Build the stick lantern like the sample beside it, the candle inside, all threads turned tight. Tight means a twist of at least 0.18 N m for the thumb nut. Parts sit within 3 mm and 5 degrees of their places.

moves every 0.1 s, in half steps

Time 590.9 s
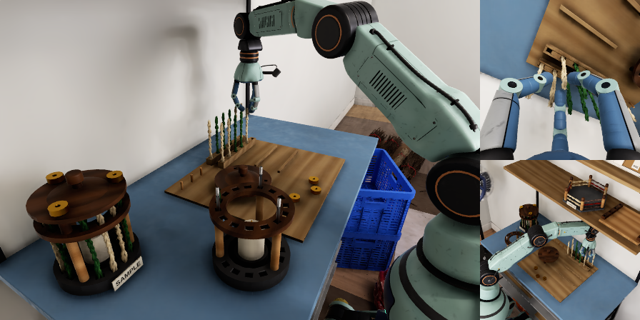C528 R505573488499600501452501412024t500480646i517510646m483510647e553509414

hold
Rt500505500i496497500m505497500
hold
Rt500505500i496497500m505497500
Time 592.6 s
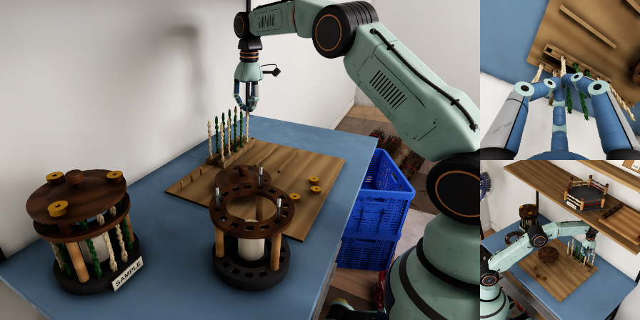C528 R505572488499600501452501412003t500494646i511505647m491503647e553509414

R500458500
R500452500
R500456500
R502470496
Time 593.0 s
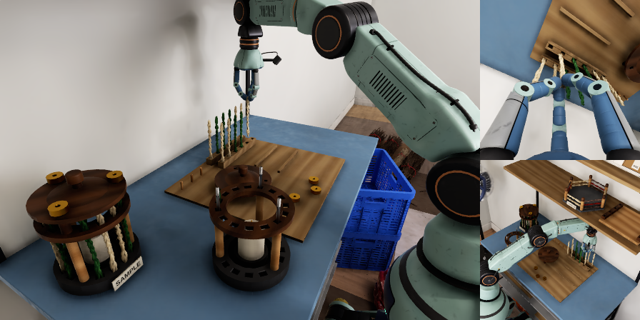C528 R505562487499600502452501412003t500494646i511505647m491503647e553510415

R503484482
R505496460
R508500432500502500500
R509502412
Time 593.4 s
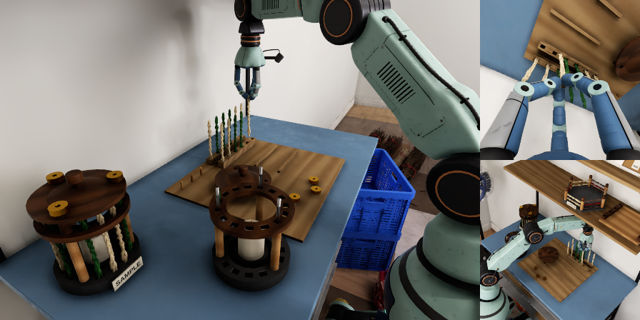C528 R506561479499600502451501413003t500494646i511505647m491503647e556499407

R513502402498502500500
R513502400498502500500
R513502398498504500500
R513502398
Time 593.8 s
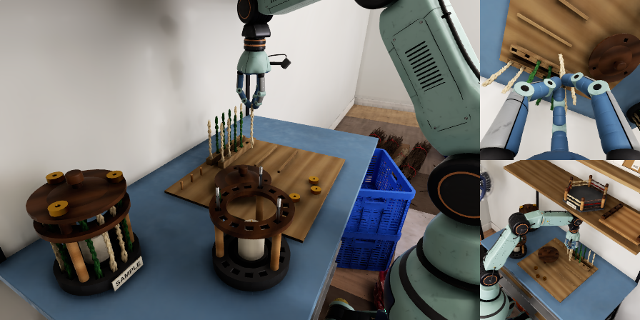C528 R509561457499600501450500414002t500494646i511505647m491503647e563485389

R511498396498502500500t500502499i492497496m508497496
R509494398498502500500
R509488398
R507482398498502500500
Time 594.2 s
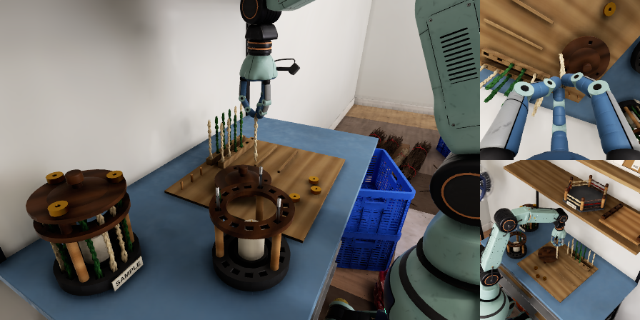C528 R511560434498600501448500414003t500494646i511505647m491503647e572476374

R503474402498504500500
R499468404498504498500
R497460406
R495454406498502500500m508497495
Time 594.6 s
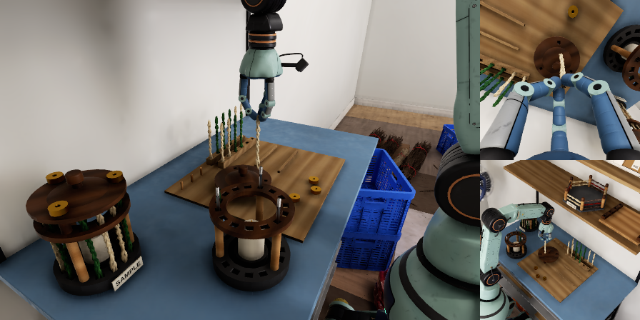C528 R510553412498600501446500416003t500494646i511504647m491503647e581471364

R493450410i493497496
R491446410498502500500
R487448410496504500500
R481454411
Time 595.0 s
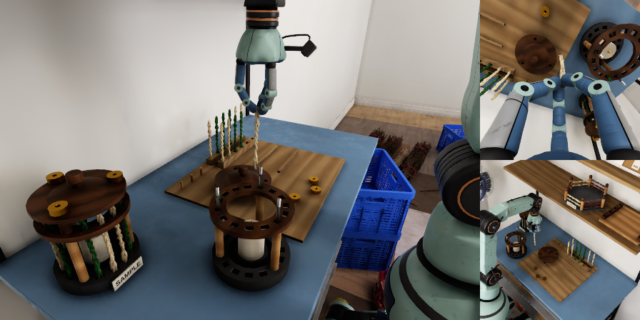C528 R509542392498600501444499417002t500494646i511504646m491503646e590470360

R465468411
R453482411498502500500
R446496422
R448502436498502500500
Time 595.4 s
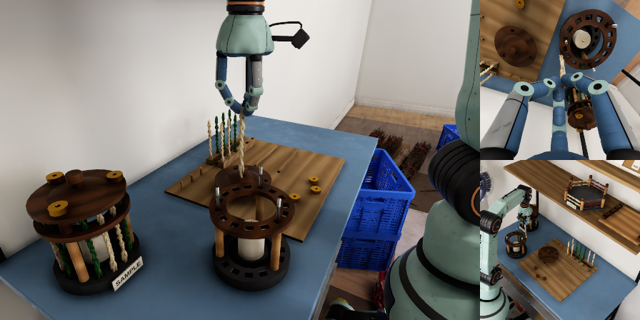C528 R500538374498600500443499418002t500494646i511504646m491503646e587470362

R461506455
R477508473
R490506486
hold
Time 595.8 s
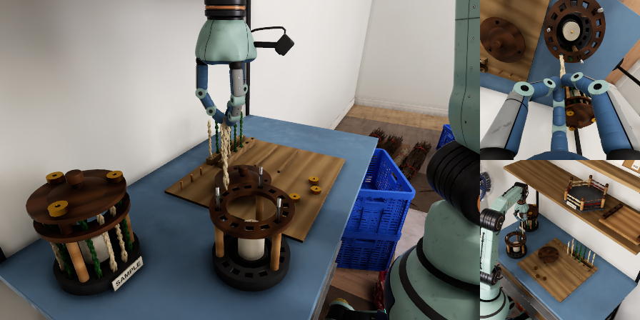C528 R494539367498600500443499418002t500494646i511504646m491503646e581471362

hold
hold
R498502500
R496504498
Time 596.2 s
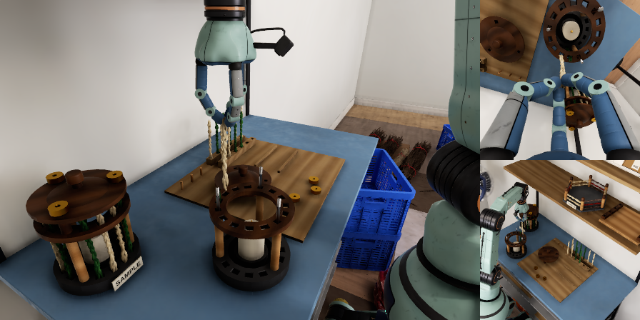C528 R493540367498600499443498418002t500494646i511504646m491503646e581471362

R496504498
hold
R500504500i492496496m507497496
R500508500
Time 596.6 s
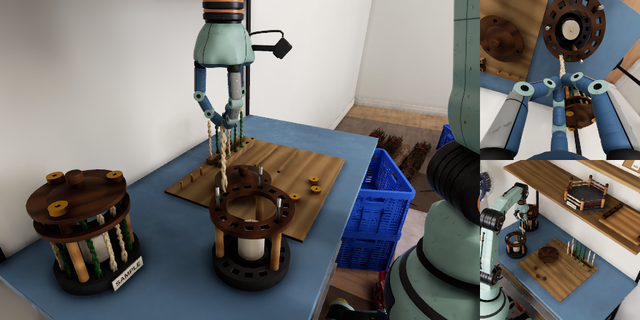C528 R493541367498600499443498418003t500493646i511504646m491503646e581471362

R500510500
R500510500
R500506500
hold
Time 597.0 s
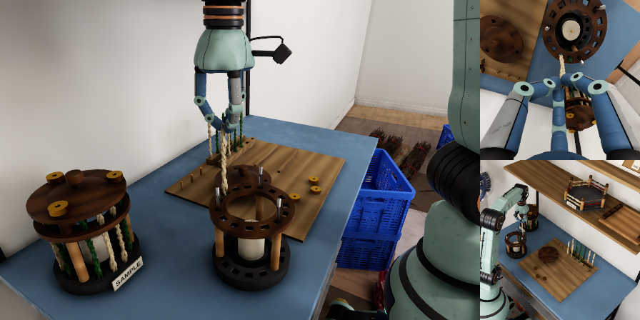C528 R493542367498600499443498418003t500493646i511504646m491502646e581471362

hold
R500518500498500498500
R498536502
R498548502
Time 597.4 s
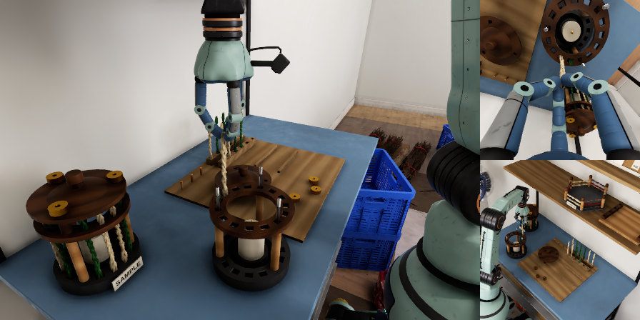C528 R493547367499600498443498418003t500493646i511504646m491502646e579472362

R498554500
R500564500
R500572500
R500562500
